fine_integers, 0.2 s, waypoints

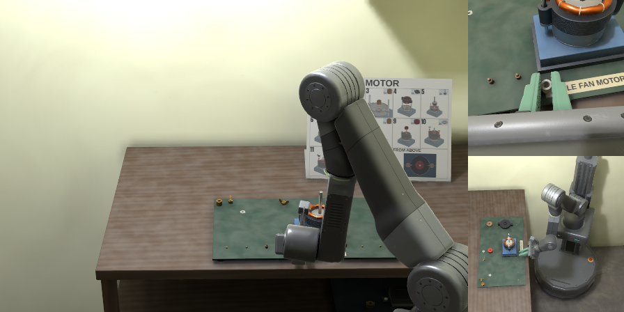R 428 -258 883, 21 -78 -59, -97 -26 0, 13. Camera 20 1298 1965, 31 -83 -46, -94 -35 0
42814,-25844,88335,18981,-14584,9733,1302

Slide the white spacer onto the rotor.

42814,-25843,90335,18920,-14560,9664,0
